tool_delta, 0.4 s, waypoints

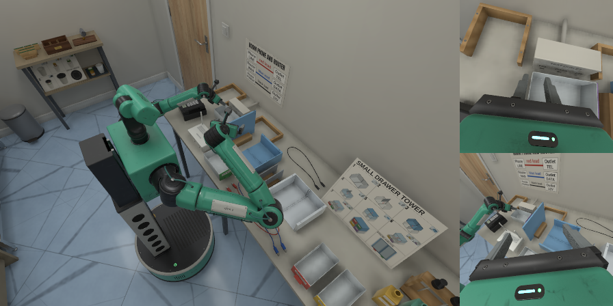R -12 780 809, 26 50 83, 95 3 -31, 110. L -72 1086 1342, 52 77 37, 58 0 -82, 34. Base. Camera 1190, -1 77 63, 100 2 0

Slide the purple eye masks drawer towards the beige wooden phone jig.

R500500500500500500500 L475495535500501500500 B500500500
